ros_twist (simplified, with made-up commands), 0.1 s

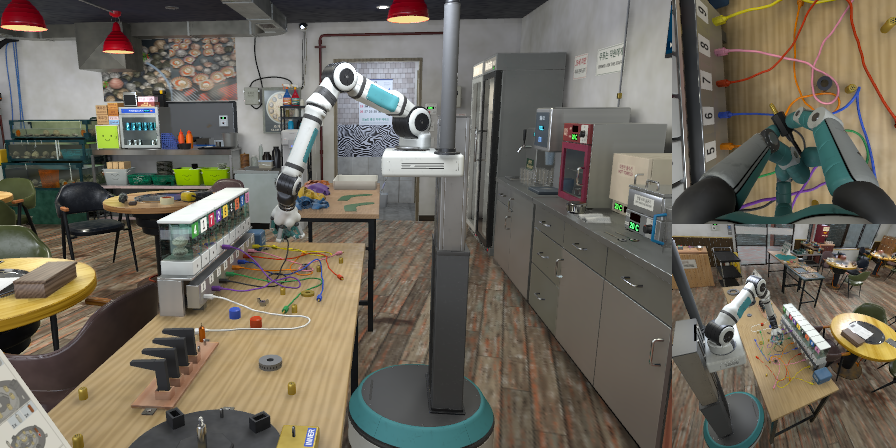R 524 193 975, 19 -50 -84, -46 72 -53, 39, tips 0 28 100, 13 -1 145, 16 22 108, -16 22 108, -13 -2 145. Base. Camera 106 2040 1418, 12 -97 -21, -99 -12 -1

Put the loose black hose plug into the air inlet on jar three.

twist: {linear: {x: 0.045, y: -0.015, z: 0.010}, angular: {x: -0.05, y: -0.06, z: 0.77}}
gripper: {position: 0.039}
thumb: {thumb_x: 0.000, thumb_y: 0.000, thumb_z: 0.000}
index: {index_x: 0.000, index_y: 0.000, index_z: 0.000}
middle: {middle_x: 0.000, middle_y: 0.000, middle_z: 0.000}
ring: {ring_x: 0.000, ring_y: 0.000, ring_z: 0.000}
little: {little_x: 0.000, little_y: 0.000, little_z: 0.000}
cmd_vel: {linear: {x: 0.000, y: 0.000}, angular: {z: 0.00}}
